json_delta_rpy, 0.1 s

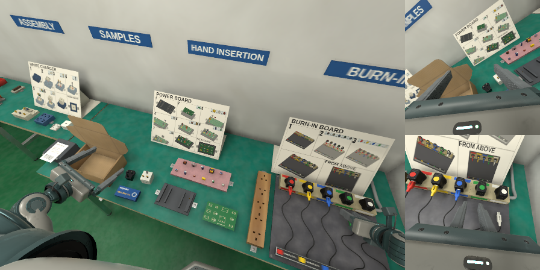R 523 -484 76, 65 -1 -76, -1 -100 0, 33. L 403 488 240, 91 -7 -42, -24 -90 -37, 128. Base. Camera 127 20 840, 64 18 -75, 27 -96 0

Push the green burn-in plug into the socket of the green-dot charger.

{"right": {"position": {"x": -3.5, "y": -9.0, "z": -3.4}, "rotation": {"roll": 0.0, "pitch": -0.1, "yaw": 0.2}}, "left": {"position": {"x": 0.3, "y": -0.2, "z": 0.0}}}
